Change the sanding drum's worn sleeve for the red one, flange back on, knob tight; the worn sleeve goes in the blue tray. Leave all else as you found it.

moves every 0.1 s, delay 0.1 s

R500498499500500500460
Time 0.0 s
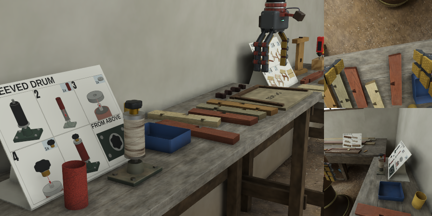C514 R588554600500600500435500424132e621409536

R494498495500503500460
R485497489500509500460
R472495480500515500500
R462493473500520500460
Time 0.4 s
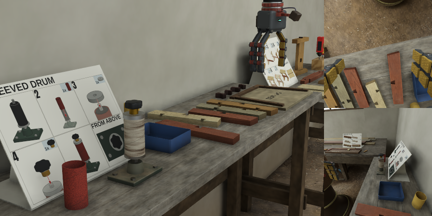C514 R584553598500600500429500430127e620409535

R455493470500523501460
R453493469500525501460
R453493469500526501468
R453492469499526501500
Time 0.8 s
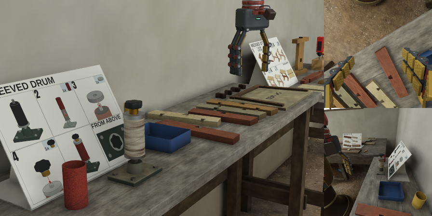C514 R566551586501600501410501456093e614408529

R453493469499525501500
R453493469499525501500
R453493469500525501500
R453492469500526501500
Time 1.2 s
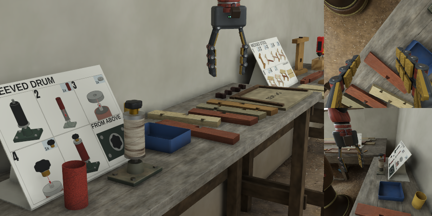C514 R547549573501600501400501491075e606408524

R453492470499526501500
R453493470499525501500
R453493470499525501500
R453493470500525501500
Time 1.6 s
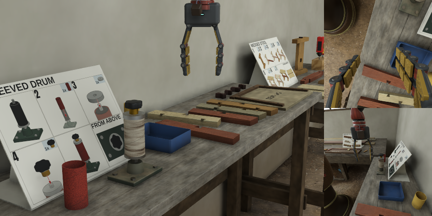C514 R527546561501600501403501526075e597410519

R454492470500526501500
R453492470500526502500
R454493470499526502500
R454493470499525501500
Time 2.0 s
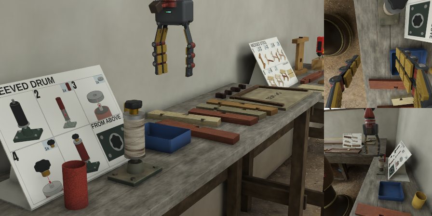C514 R508544549501600501419500559075e588414514

R454493471499525501500
R456493471500524501500
R463494475500521501500
R472494480500516501500
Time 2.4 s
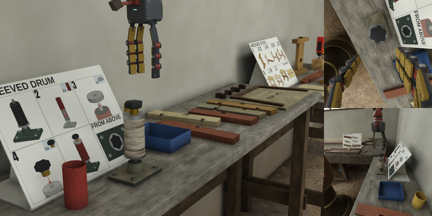C514 R489542537501600501444500583075e577419510

R484496489499510501500
R494496496
hold
R502498500500500501500
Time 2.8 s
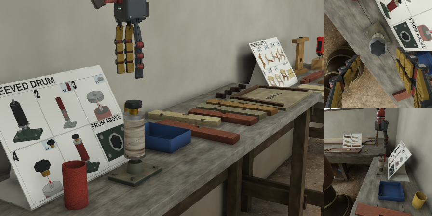C514 R483541532501600500454500589075e573422508

hold
hold
hold
hold
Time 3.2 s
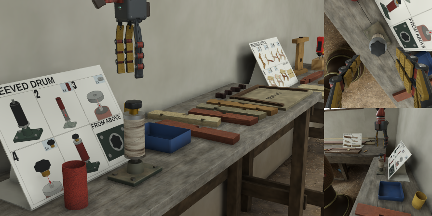C514 R483541532500600500454500589075e573422508

R503498501
R504497501
hold
hold
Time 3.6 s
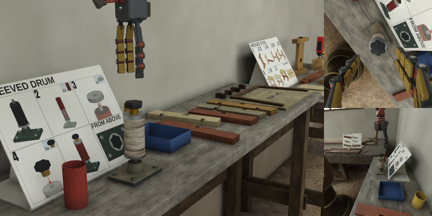C514 R483541533500600500454500589075e573422508

hold
R501507500500500500487
R501517499
R502529499500501500500
R502534500
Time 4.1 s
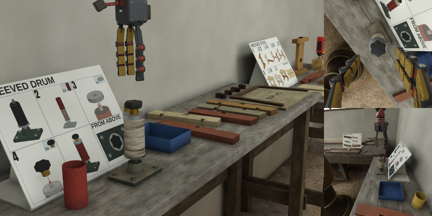C514 R483544532500600500454500589075e572423508

R503532500
R502525500
R502517500
R502512500
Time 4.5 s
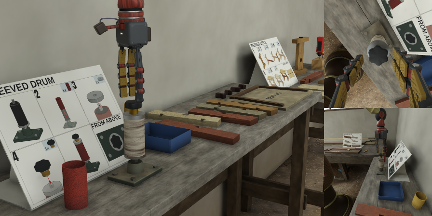C514 R483557532500600500455500589062e568429509

R502506500
hold
hold
hold
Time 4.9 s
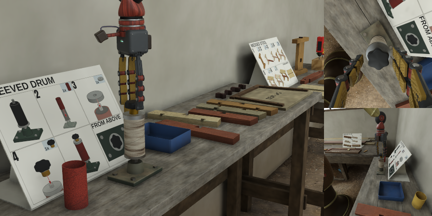C514 R483561532500600500455500589062e566431509

hold
R501499500500500500470
hold
hold
hold
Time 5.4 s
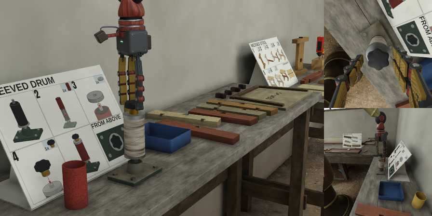C514 R483561532500600500455500589062e566431509

hold
hold
hold
hold
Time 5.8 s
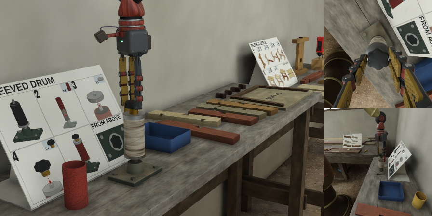C514 R483561532500600500455500589046e566431509

hold
hold
R502498500500497500500
R502498500500478500500
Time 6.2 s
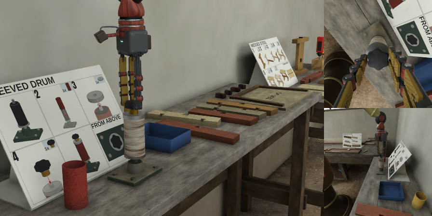C514 R483561532500600500455500589045e566431509

R502498500500457500500
R502498500500444500500
R502498500500442500500
R502498500500442500500
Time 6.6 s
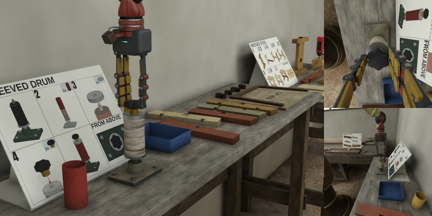C514 R483561532500600500413500549045e566431509

R501498500500442500500
R501498500500441500500
R501498500500441500500
R501498500500442500500
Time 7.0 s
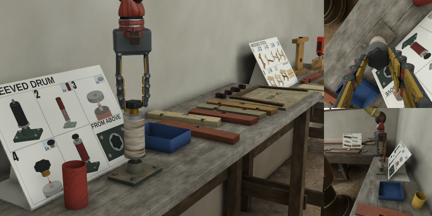C514 R483561532500600500405500470045e566431509

R501498500500442500500
R501498500500442500500
R501498500500441500500
R501498500500441500500
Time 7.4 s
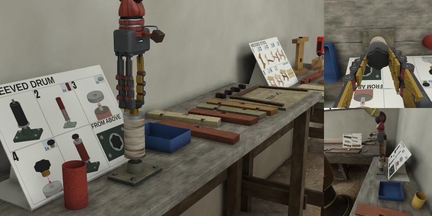C514 R483561533500600500456500410045e566431509

R501498500500442500500
R501498499500442500500
R501498499500442500500
R501498499500441500500
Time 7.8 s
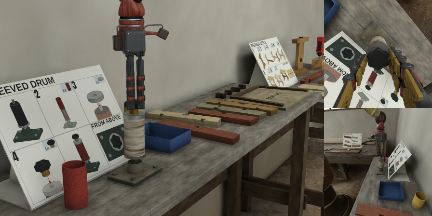C514 R483561533500600500535500406045e566431510

R502498499500441500500
R502498499500442500500
R502498499500442500500
R502498499500442500500
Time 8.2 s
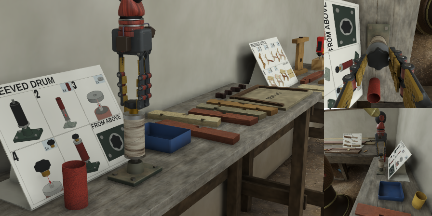C514 R483561533500600500592500461045e567431509

R502498499500441500500
R502498499500441500500
R502498499500442500500
R502498500500442500500
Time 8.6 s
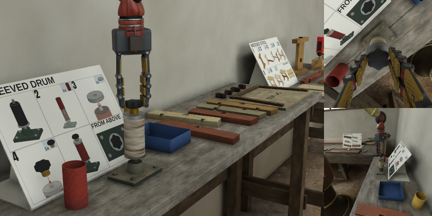C514 R483561533500600500592500540045e567431509

R502498500500445500512
R502498500500464500500
R502498500500485500500
hold
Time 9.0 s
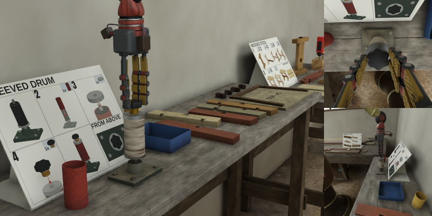C514 R483561532500600500551500586046e567431509

hold
hold
R502498500500504500500
R502498500500523500500
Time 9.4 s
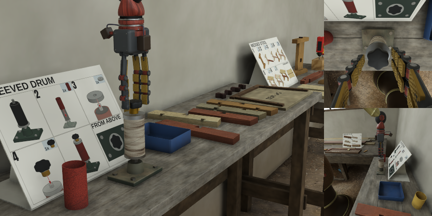C514 R483561532500600500551500586057e567431509

R502498500500543500500
R501498500500555501500
R501498500500558501500
R502498500500558500500
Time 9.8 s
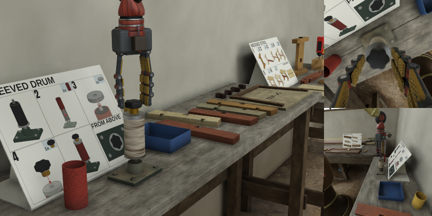C514 R483561532500600500590500543057e567431509

R502498500500558500500
R501498500500557500500
R501498500500557500500
R501498500500558500500
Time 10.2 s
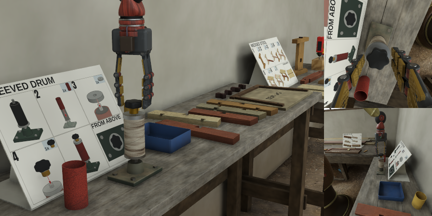C514 R483561532500600500594500465057e567431509

R502498500500558500500
R502498500500558500500
R502498500500558500500
R501498500500558500500
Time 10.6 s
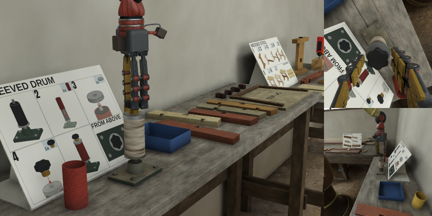C514 R483561532500600500539500408057e567431509

R501498500500557500500
R502498500500557500500
R502498500500557500500
R502498500500558501500
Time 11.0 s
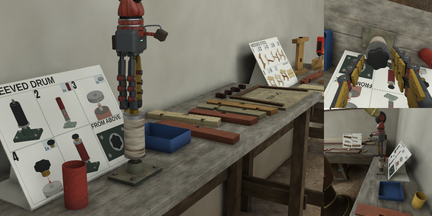C514 R483561532500600500461501408057e567431509

R501498500500558501500
R502498500500558500500
R502498500499558500500
R502498500500557500500
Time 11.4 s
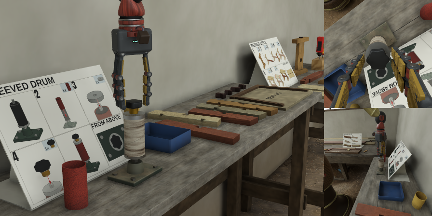C514 R483561532500600500407500464057e567431509

R502498500500557500500
R501498500500557500500
R501498500500558501500
R501498500500558500500
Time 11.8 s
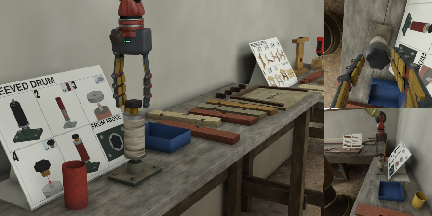C514 R483561532500600500409500542057e567431509

R502498500500554500500
R502498500500535500500
R502498500500515501500
hold
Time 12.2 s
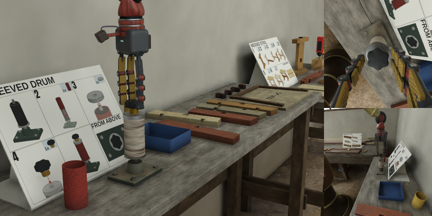C514 R483561532500600500450500587057e567431509

hold
hold
R501498500500499500475
hold
hold
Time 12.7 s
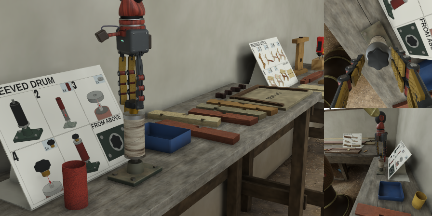C514 R483561532500600500451500587057e567431509

R502498500
hold
hold
hold
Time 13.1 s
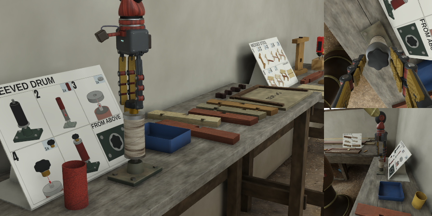C514 R483561532500600500451500587048e567431509

hold
hold
hold
R502498500500488500500
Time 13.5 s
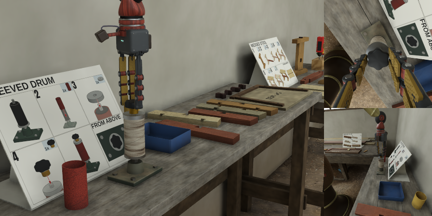C514 R483561532500600500451500587045e567431509

R502498500500467500500
R502498500500450500500
R501498500500443500500
R501498500500442500500
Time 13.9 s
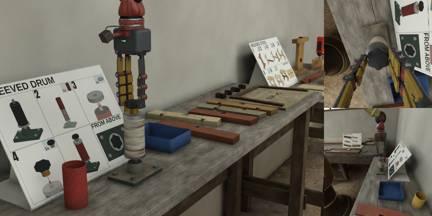C514 R483561532500600500421500562045e567431509

R501498500500442500500
R501498500500442500500
R501498500500442500500
R501498500500442500500
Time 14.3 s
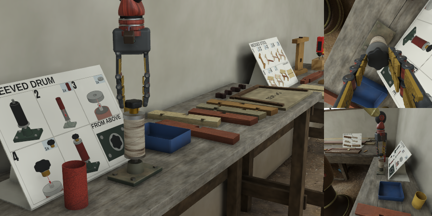C514 R483561533500600500401500486045e567431509

R501498500500442500500
R501498500500442501500
R501498500500443501500
R501498500500443500500
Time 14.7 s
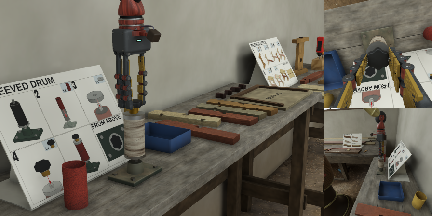C514 R483561533500600500442500419045e567431509

R502498499500442500500
R502498499500442501500
R502498499500442500500
R502498499500442500500
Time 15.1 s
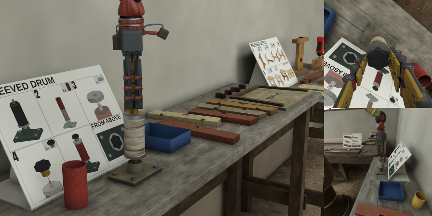C514 R483560533500600500518500402045e567431509

R502498500500442500500
R502498500500442500500
R502498500500442500500
R502498500500442500500
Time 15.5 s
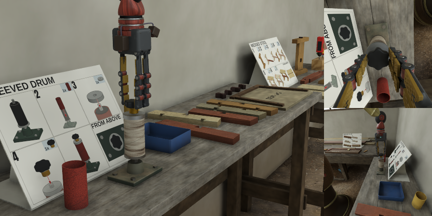C514 R483560533500600500583500445045e567431509

R502498500500442500500
R502498500500442500500
R502498500500442500500
R502498500500442500500
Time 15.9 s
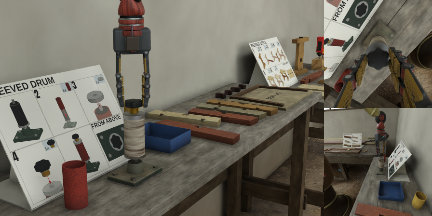C514 R483560533500600500597500522045e567431509

R502498500500442500500
R502498500500454500512
R502498500500476500500
hold
